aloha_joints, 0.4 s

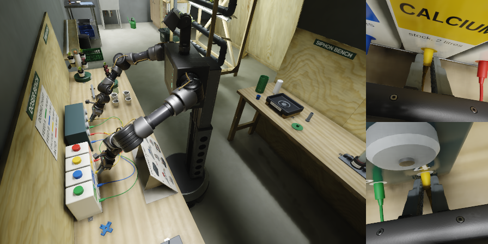R joints 74 24 -122 66 -19 -20 -59, 701 -238 59, 58 10 -81, 17 -99 0, 13. L joints 75 28 -124 87 -30 -43 -30, 615 260 58, 58 9 -81, 17 -99 1, 13. Torso joints 857. Base. Camera 355 1024 1071, -23 -72 -66, -97 26 6
[1.313, 0.487, -2.168, 1.510, -0.529, -0.759, -0.525, 0.12, 1.285, 0.418, -2.125, 1.148, -0.332, -0.353, -1.022, 0.12, 0.857, 0.000, 0.000, 0.000]

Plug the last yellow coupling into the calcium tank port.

[1.311, 0.486, -2.168, 1.507, -0.527, -0.756, -0.527, 0.27, 1.282, 0.423, -2.126, 1.156, -0.321, -0.359, -1.024, 0.27, 0.857, 0.000, 0.000, 0.000]
